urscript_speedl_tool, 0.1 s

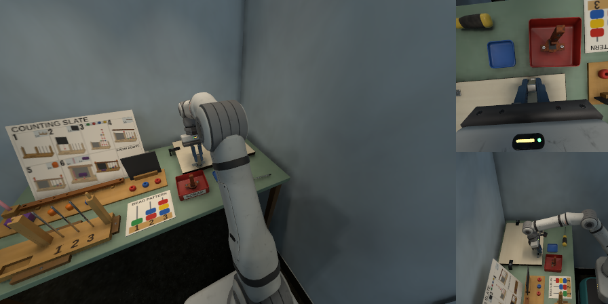R -138 438 566, 13 95 -28, -90 0 -43, 16. Base. Camera 515, 0 58 82, 100 0 0

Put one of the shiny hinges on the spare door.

speedl(in_tool([-0.005, 0.000, 0.013, 0.00, 0.00, 0.00]), a=5)
rq_move(232)
set_base([0.000, 0.000, 0.00])
